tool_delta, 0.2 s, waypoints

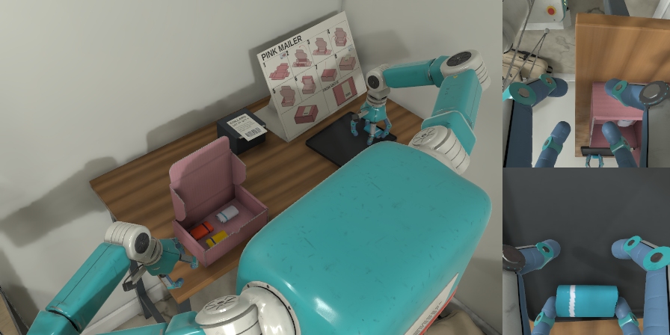R 377 1014 1198, -1 100 -1, 10 1 100, 74, tips 0 -40 123, 39 0 123, 0 47 124, -46 0 124. L -172 948 641, 35 88 31, -94 34 11, 50, tips 0 32 123, 32 0 123, 0 -31 123, -32 0 123. Base. Camera 1841, 0 70 72, 100 1 0

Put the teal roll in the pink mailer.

R503497447500500502485t500500500i500500500m500481498r521500497 L500500500500500500501t500500500i500500500m500500500r500500500 B500500500
